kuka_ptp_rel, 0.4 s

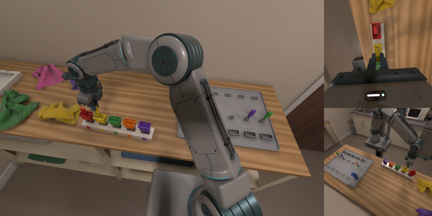R joints -34 42 38 83 -23 55 -12, 371 524 1035, -2 16 -99, 100 -7 -3, 11. Torso joints 569. Base. Camera -3 161 1573, 60 9 -79, 15 -99 0

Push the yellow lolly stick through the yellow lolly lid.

PTP_REL {A1 -0.11, A2 0.24, A3 -0.14, A4 0.07, A5 -0.12, A6 -0.31, A7 0.07}
GRIP(0.0)
